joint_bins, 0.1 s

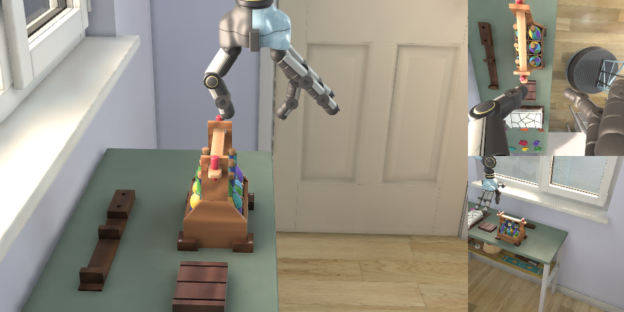R joints -36 38 -56 116 36 47 139, 621 -97 291, -3 -7 -100, -100 -1 3, 69, tips 0 -47 176, 30 122 159, 0 45 178, -30 125 157. Torso joints 582. Base. Camera 605 906 670, 5 -90 -42, -100 -5 1

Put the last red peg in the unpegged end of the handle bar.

done
